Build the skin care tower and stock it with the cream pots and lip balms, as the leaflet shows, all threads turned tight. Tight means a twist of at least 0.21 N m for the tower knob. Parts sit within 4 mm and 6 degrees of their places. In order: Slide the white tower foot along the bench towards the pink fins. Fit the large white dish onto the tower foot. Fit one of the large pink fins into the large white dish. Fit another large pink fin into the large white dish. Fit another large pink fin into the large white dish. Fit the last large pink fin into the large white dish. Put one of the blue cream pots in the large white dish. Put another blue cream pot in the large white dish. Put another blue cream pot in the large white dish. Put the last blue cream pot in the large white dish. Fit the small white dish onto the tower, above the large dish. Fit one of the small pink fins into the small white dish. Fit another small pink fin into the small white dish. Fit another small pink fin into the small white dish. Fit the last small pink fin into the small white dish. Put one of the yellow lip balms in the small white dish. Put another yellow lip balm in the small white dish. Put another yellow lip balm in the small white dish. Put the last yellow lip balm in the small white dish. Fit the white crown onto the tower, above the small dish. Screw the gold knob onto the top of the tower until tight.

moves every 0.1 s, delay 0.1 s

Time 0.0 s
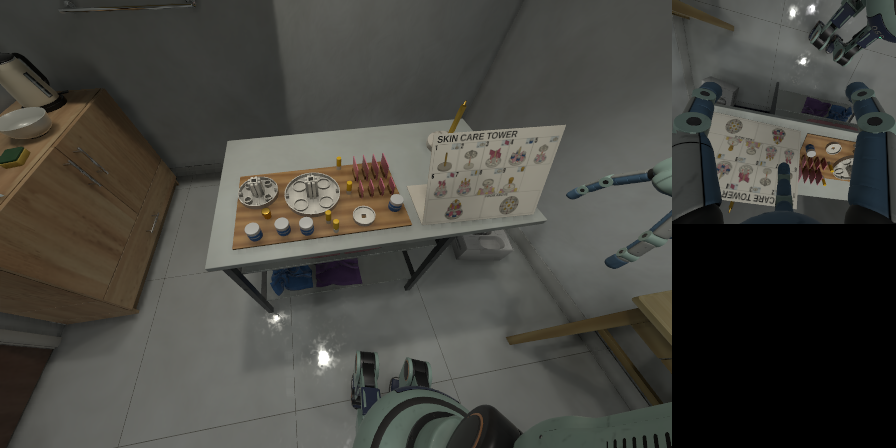C556 R620583304501600500401501514142t500418647i571541647m429541647e558508245

hold
R500498500
R500492500e500492500
R500484500e500483500
R500478501e500478500
R500473501500500500500e500478499
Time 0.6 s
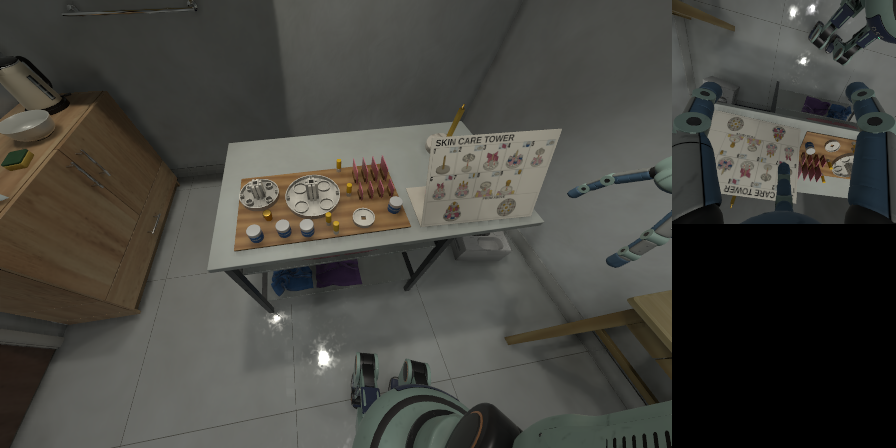C556 R620582304501600500401501514142t500418647i571541647m429541647e558510245

R500474501e500478499
R500477500e501477500
R500479501e501476500
R500479501e501476499
R500480501501500500500e501476499
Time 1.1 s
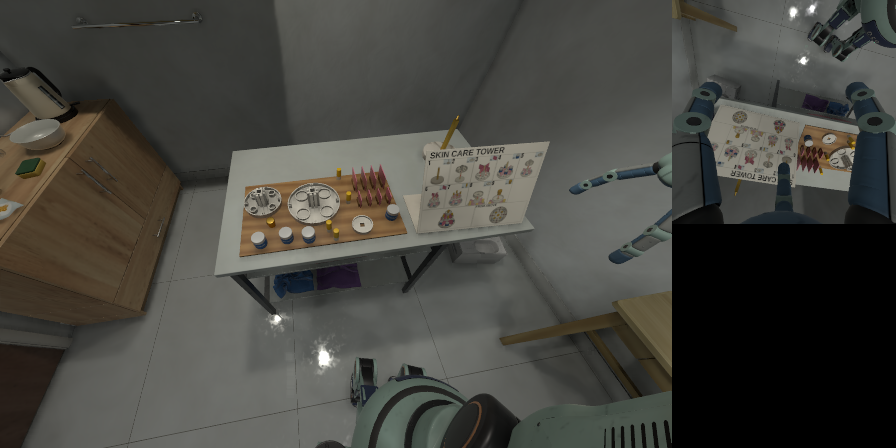C556 R620581305501600500401501514142t500418647i571541647m429541647e558509245

R500481500e501476499
R500483499e502476500
R501488500499500500500e503477500
R500496499e503486501
R500501499499500500500
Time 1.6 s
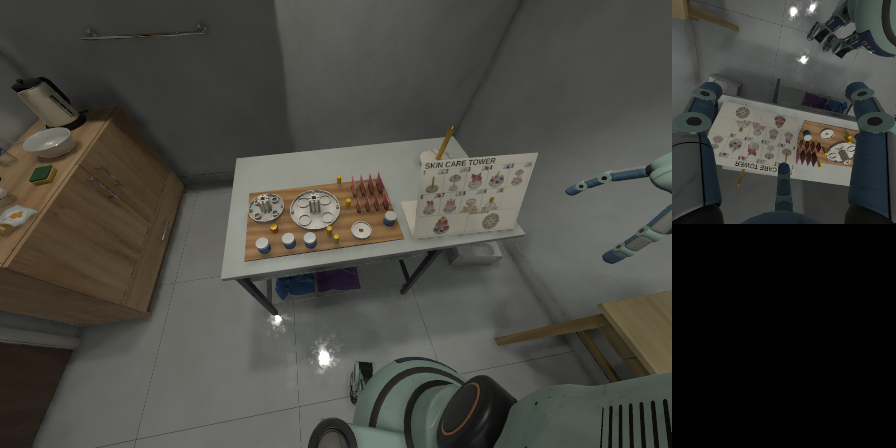C556 R621583306501600501401501514142t500418647i571541647m429541647e559508246

hold
hold
hold
hold
R500500502 B505499503
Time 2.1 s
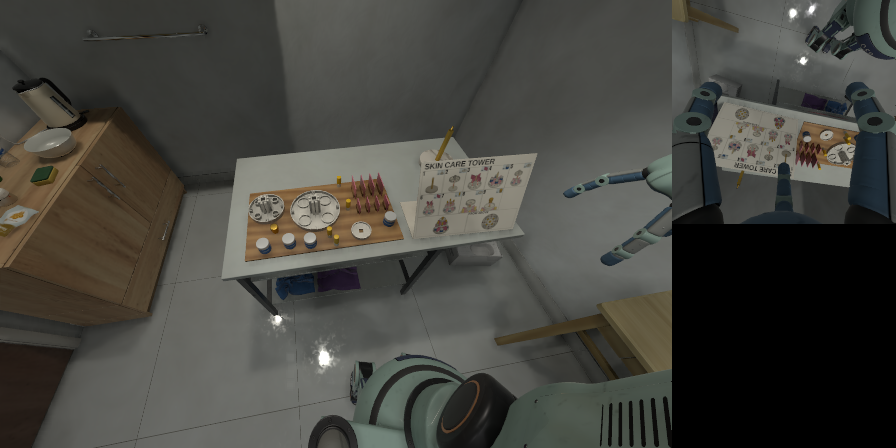C556 R621584306501600500401501514142t500418647i571541647m429541647e559507246

B514498508
B525496514
B537494521
B547493526
B554493531
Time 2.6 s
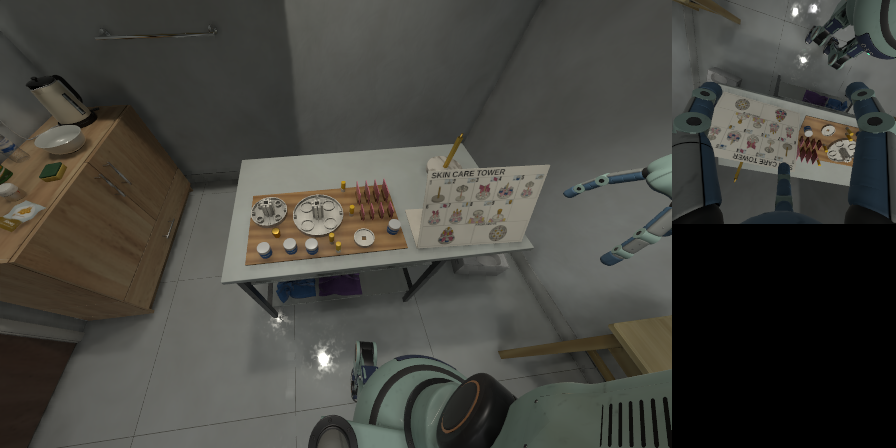C556 R621584306501600500401501514142t500418647i571541647m429541647e558507244

B559492534
B563491537
B564491537
B564492536
B561492535
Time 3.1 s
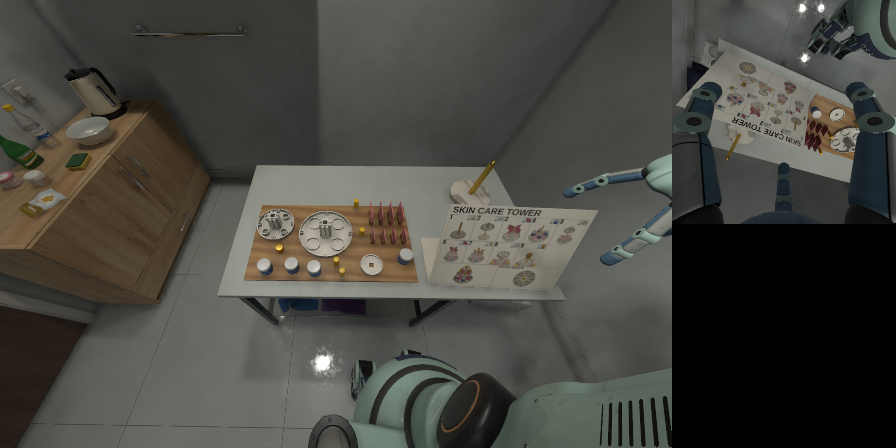C556 R621584306501600500401501514142t500418647i571541647m429541647e558507242

B556492532
B550493529
B540494523
B530495517
B519497511
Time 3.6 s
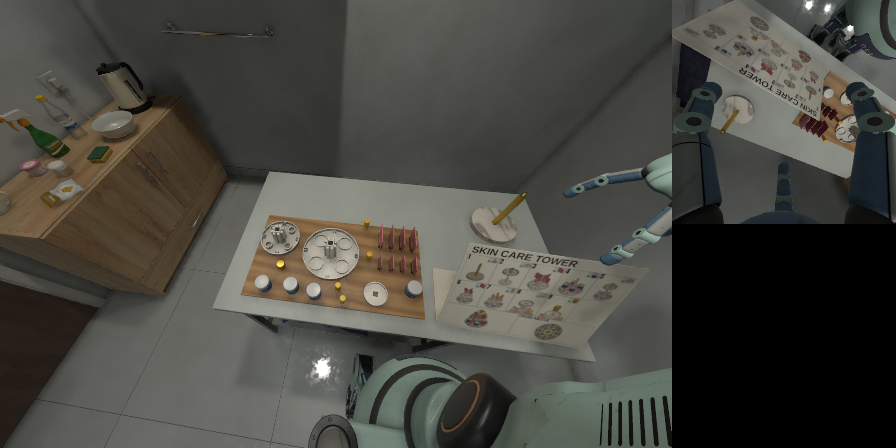C556 R621584305501600499401501514142t500418647i571541647m429541647e558507243

hold
hold
hold
hold
hold
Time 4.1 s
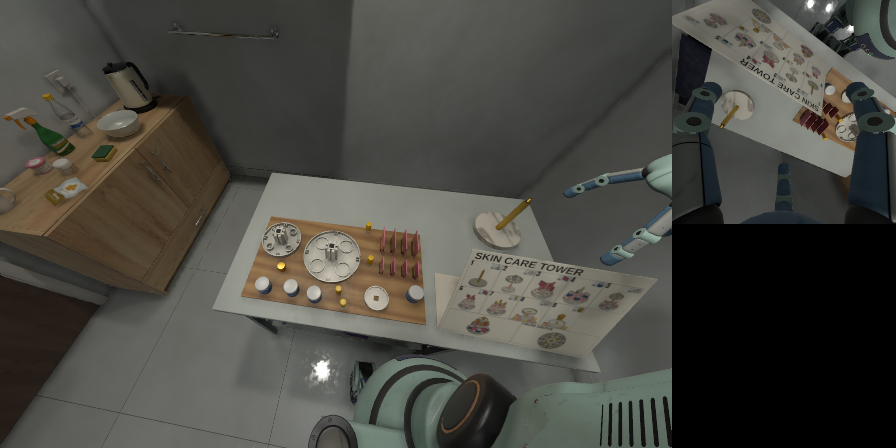C556 R621584306501600500401501514142t500418647i571541647m429541647e559507247

hold
hold
hold
R501501502500502500500t500511500i491495500m509495500
R502502506500505501500t500512500i490494500m510494500
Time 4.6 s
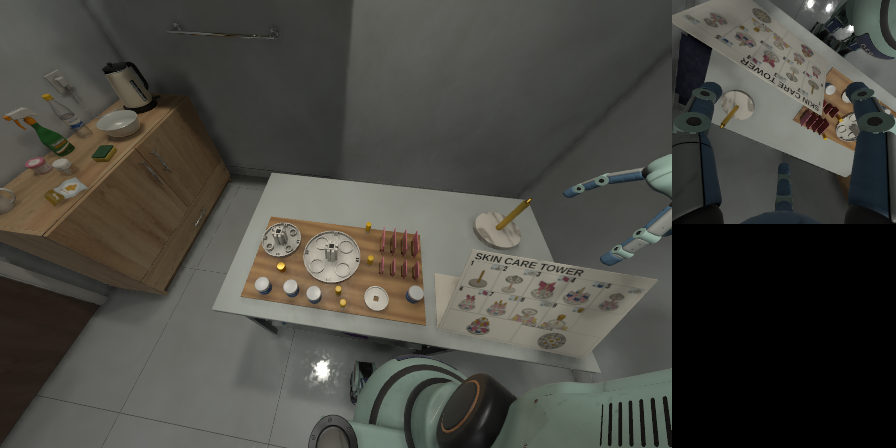C556 R621584306501600500401501514142t500418647i571541647m429541647e559507246

R505508512501512503500t500511500i491495500m509495500
R508514519501519505500t500507499i491495499m509495499
R512520527502527506500t500506500i491495500m509495500
R514526533504533507500t500505500i491495500m509495500
R514529535505535507500t500506500i490494500m510494500
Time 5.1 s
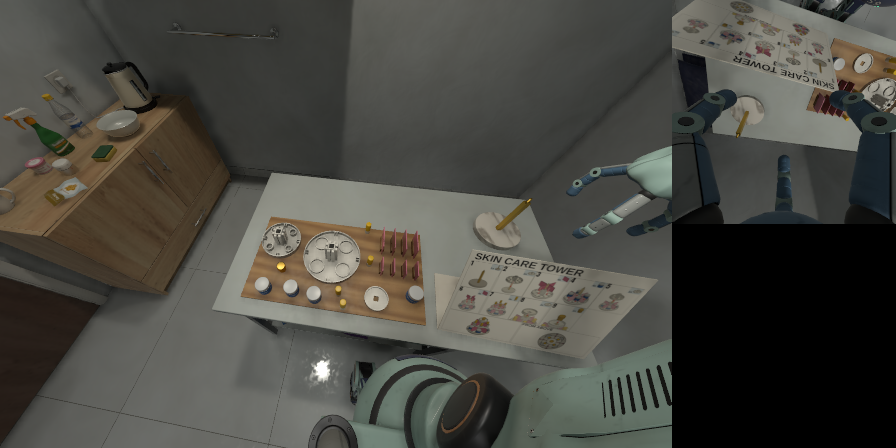C556 R625591316493600503412493547111t500435647i554531647m446531647e567509254

R514530535506536506500t500507500i490494500m510494500
R514530535507536505500t500508500i491495500m509495500
R514531535508537505500t500508500i496498500m504498500
R514532535509537504500t500508500i497498500m503498500
R513533534509537502500t500504500i499500500m501500500
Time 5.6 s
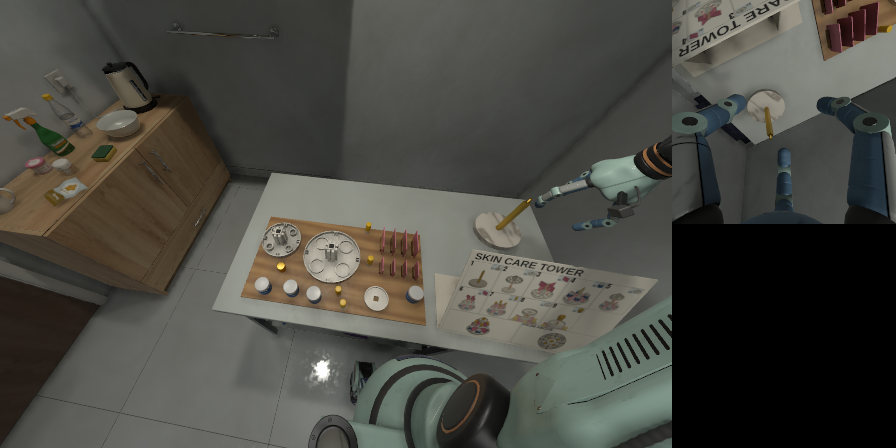C556 R632608336490597521463477590087t500446647i543525647m457525647e579516265

R512535533509537500500t500503500i489493499m511493499
R512537533510537499500t500503500i499500500m501499500
R512539532510536498500t500509499i490494498m510494498
R511539531509535497500t500502500i504503500m496503500
R509537527507532496500i504502500
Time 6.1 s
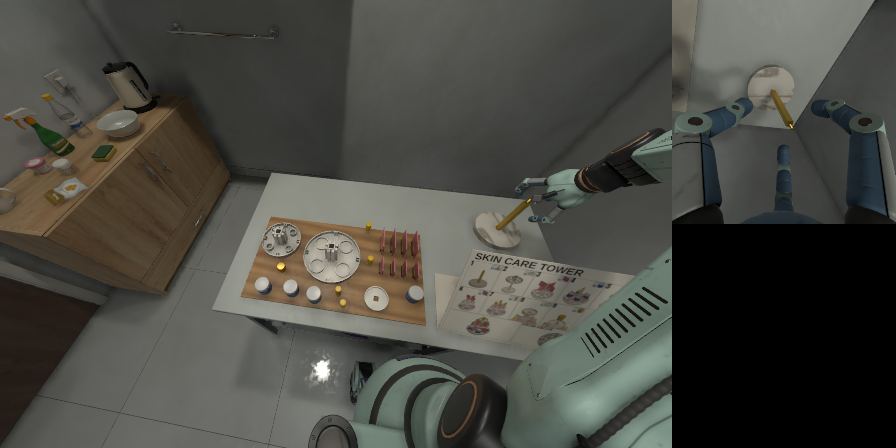C556 R640628354511592537528461588070t500454646i536521646m464520646e584523275

R507531522506527496500
R507529519505525496500
R507527516504523495500
R506524515504520495500m499500500
R505521514504519495500
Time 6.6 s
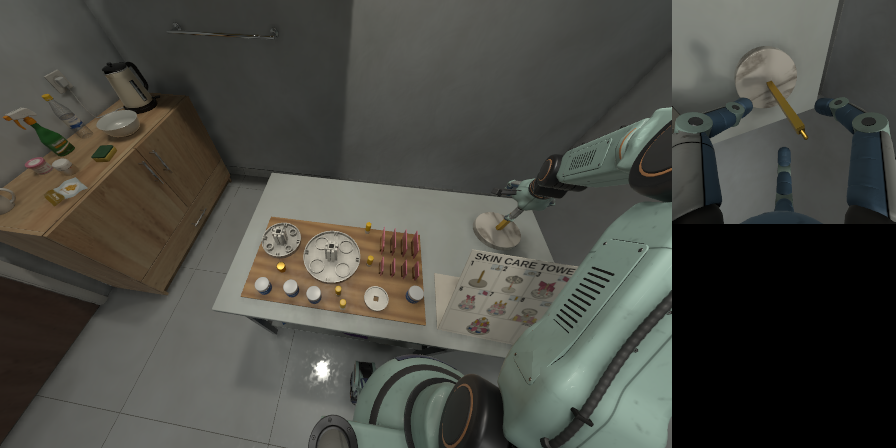C556 R644645365535587534562451562079t500452647i541524646m459524646e585532288

R506523513504521495500
R508526513504525494500
R509528513503528493500
R509529511502530492500
R509529507502530492500
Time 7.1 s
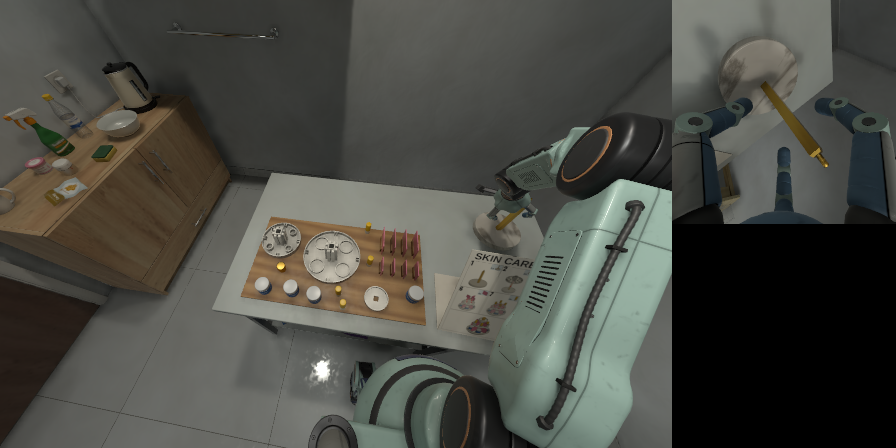C556 R649659372555582518577442526080t500452647i541524646m459524646e585547302

R507525504501523493500
R505518502500513496500
R502510500500506498500
hold
R500500500
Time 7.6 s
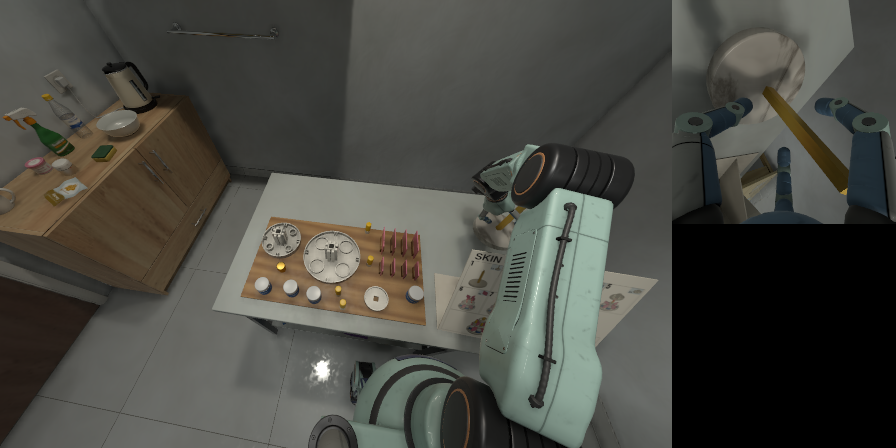C556 R652669373564577501577436502080t500452647i541524646m459524646e584564312

hold
hold
R508505500
R516510499501500499500
R519511499
R517507500
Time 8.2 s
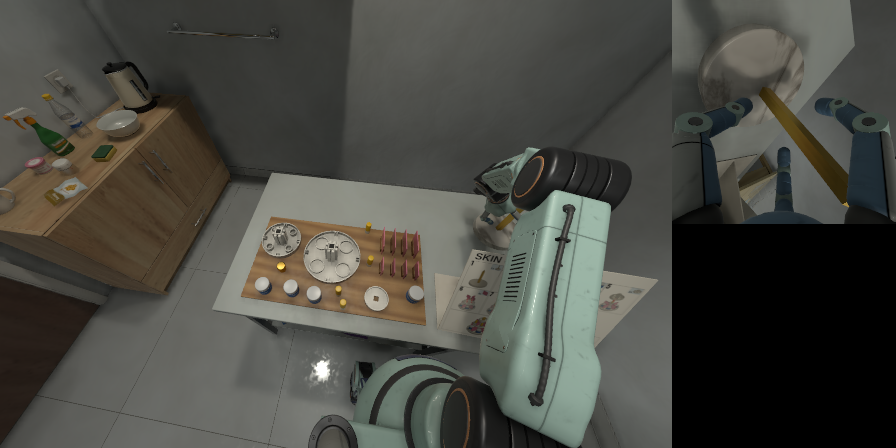C556 R656671372564576501576436502080t500452647i541524646m459524646e587566313

R515505499
R511502500
R506501500
hold
hold
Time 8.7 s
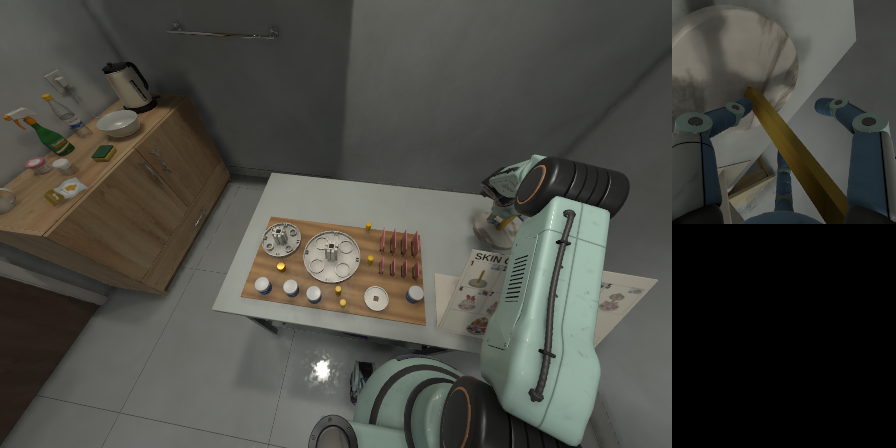C556 R662674372565576502576435501080t500452647i541524646m459524646e590570312

hold
Ri488493501m512493501
Ri493496503m507496503
Ri493496503m507496503
Ri493496503m507496503
Ri492496502m508495502
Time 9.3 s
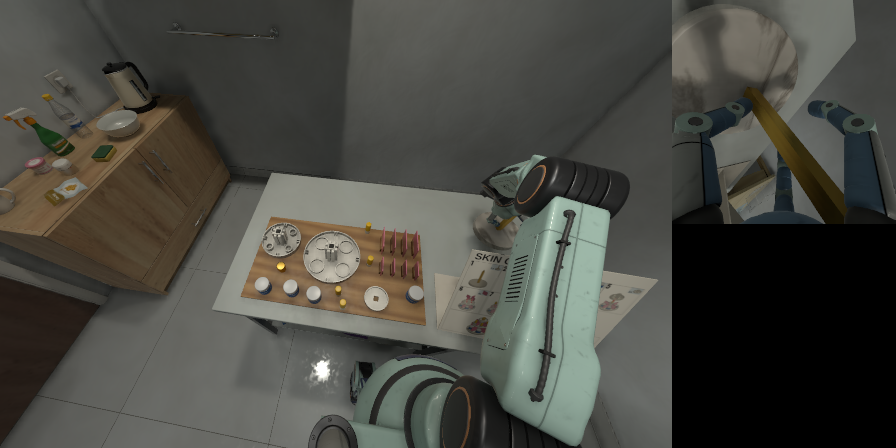C556 R662674372565576502576435501069t500452647i534520649m466520649e590570312

Ri490495501m510495501
Ri489494499m511494499
Ri488493498m512493498
Ri488493498m512493498
Ri488493497m512493497
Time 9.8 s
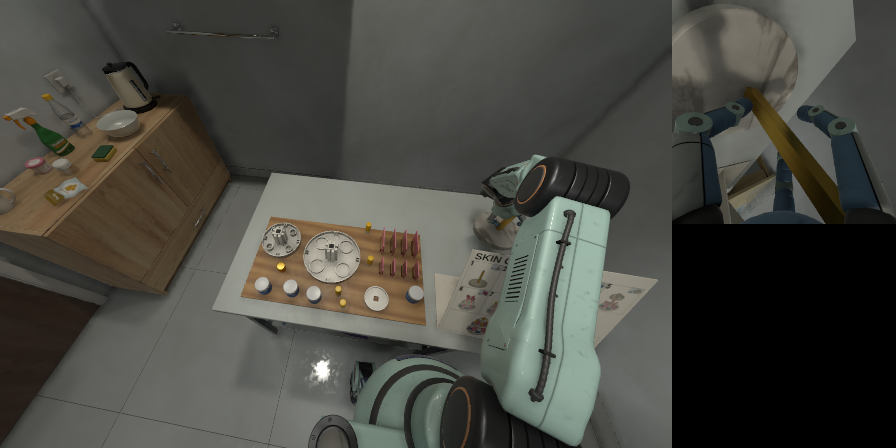C556 R662674372565576502576435501048t500452647i521512650m479512650e590570312

Ri490494497m510494497
hold
hold
hold
R499500500
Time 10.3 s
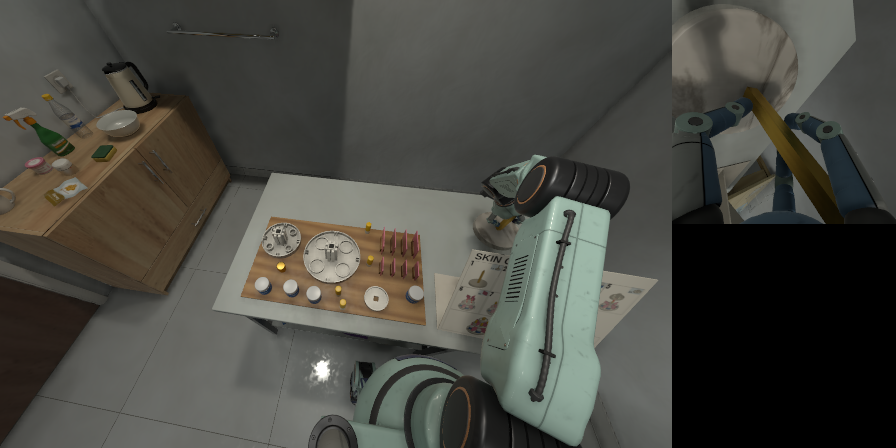C556 R662674372565576502576435501028t500452647i508505647m492504647e590570312

R494500499
R488500498
R483500498
R479500498i496495498m502496499
R476499497i492487495m505491497
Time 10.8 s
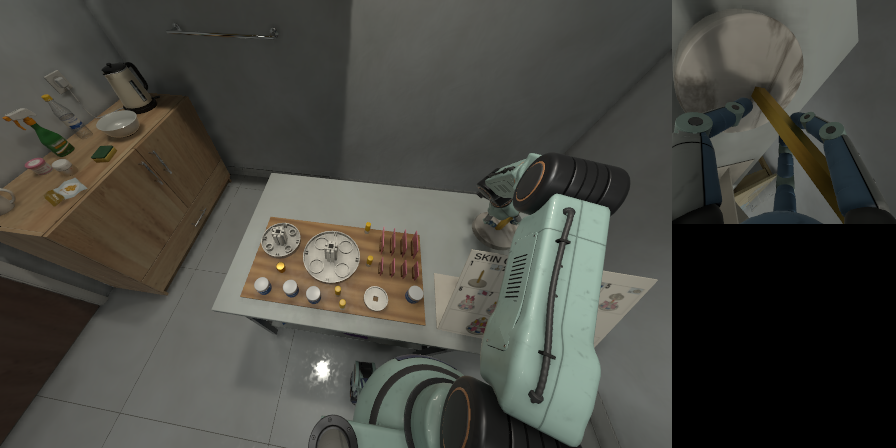C556 R657674371565576502576435501035t500452647i511511649m491508648e588569312

R477499497i490485493m507489495
R477499497m509490494
R477500497m510493493
R477500497m511498494
R477501497
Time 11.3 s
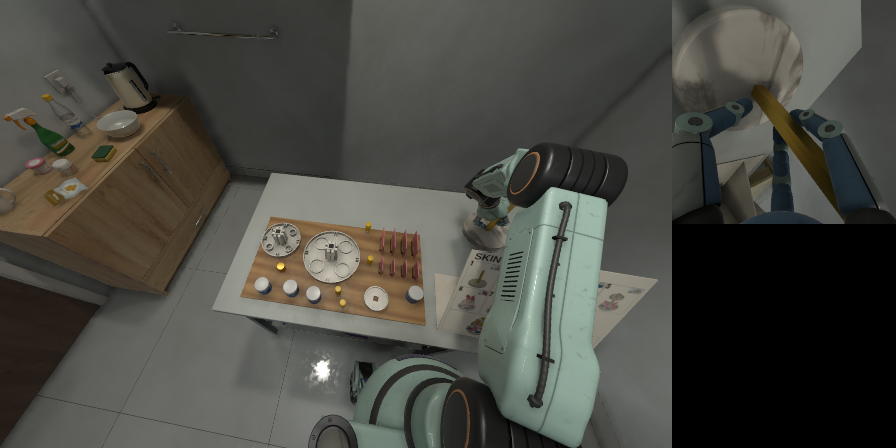C556 R647674370565576502576435501031t500452647i513507650m493499646e583564313

R477500497
R477500497m500505501
R476500497m500509501
R477500496m500511501
R477500496m502510500
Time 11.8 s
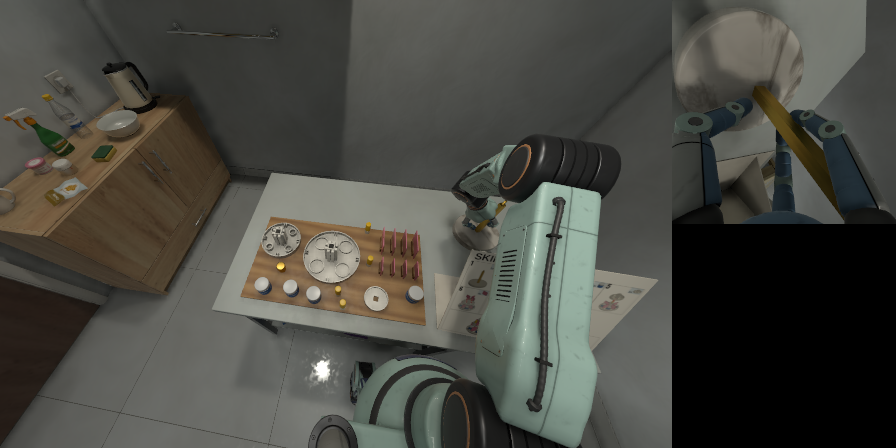C556 R636674368565576502576435501033t500452647i513508650m491506647e577561313

R477500496m504505499
R477500496m505497498
R477500496m504488497
R477500496m505481495
R477500497m506481494
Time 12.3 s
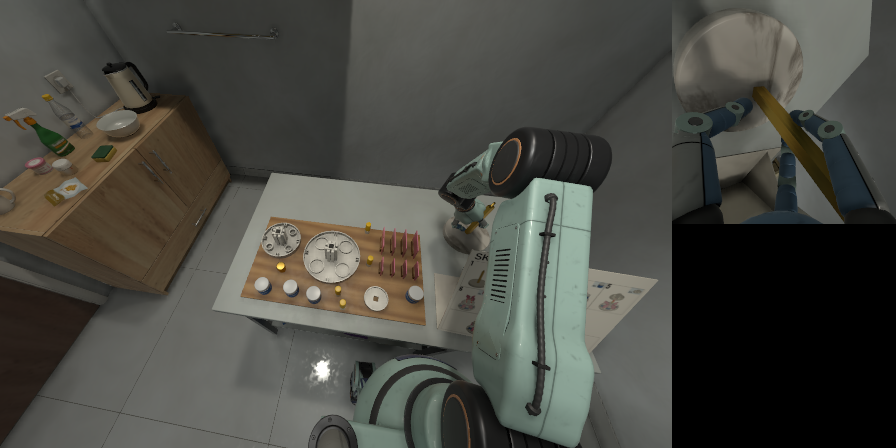C556 R626674366565576502576435501033t500452647i512507650m492508648e571558314

R477500497m507481492
R477501497m509488493
R478501496m511496493
R480501497
R484501498
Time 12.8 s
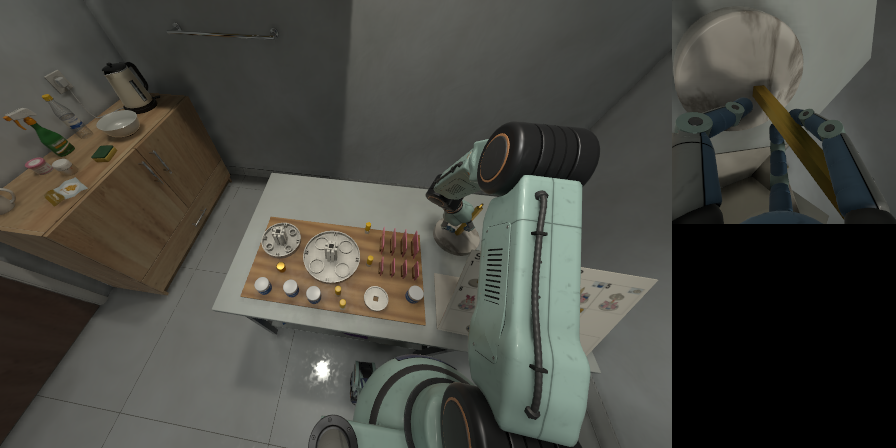C556 R616674365565576502576435501033t500452647i514507650m491496646e566556314

R488500499
R492500499
R494500500
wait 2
Ri491492495m500504501
Ri497497498m500502500
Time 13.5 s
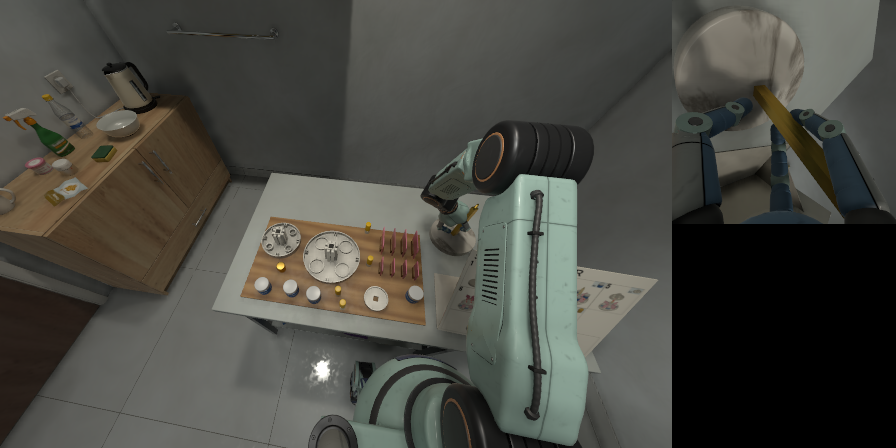C556 R613674364565576501576435501032t500452647i514507650m492496645e564555314

Rt500499500i501500500m499500500
Rt500496500i503500500m498500499
Rt500494500i504500499m497501499
Rt500484500i522510496m477517500
Rt500485500i534517493m469524501
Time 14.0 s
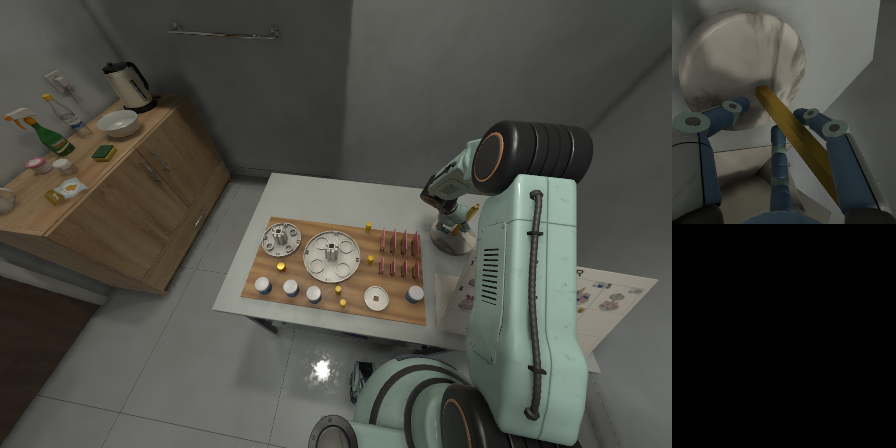C556 R612674364565576502576435501041t500447647i518511650m488499645e564555314

Rt500492500m473522501
Rt500502500i513508498
Rt500507500i500501501
Rt500509500i495498502m498503500
Rt500510500
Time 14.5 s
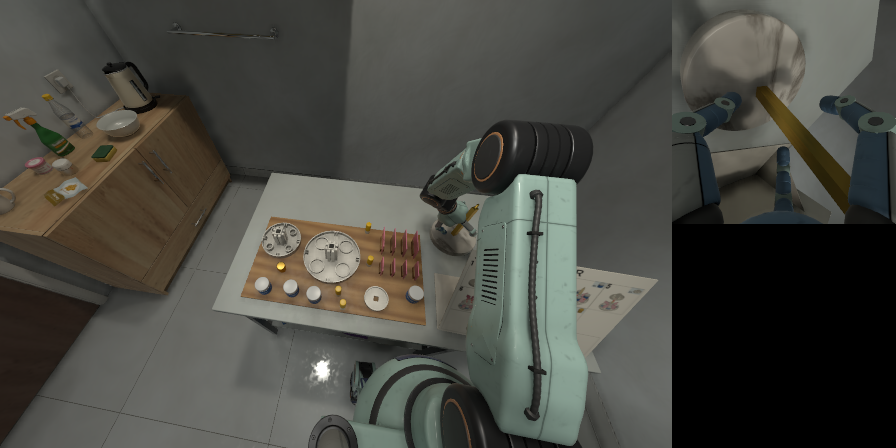C556 R612674364565576502576435501090t500440647i545526646m459523647e563555314

Rt500510500
hold
hold
R493493500i498499500m502499500
R484485499t500505499i492495499m508495499
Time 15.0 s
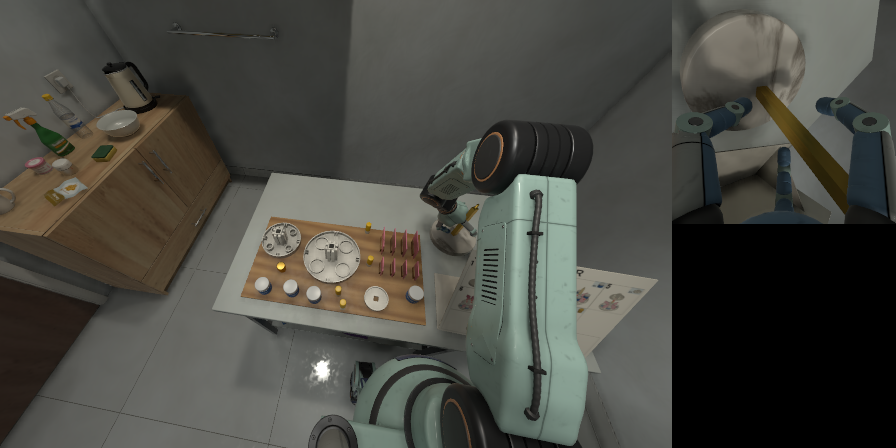C556 R612673364564576502576435501080t500452647i542524647m459524647e563555314

R475479498t500503500i497498500m503498500
R467476497500498501500t500501500i501500500m499501500
R455478495500496502500
R446482492499493503500
R441488489499491504500t500499500i501501500
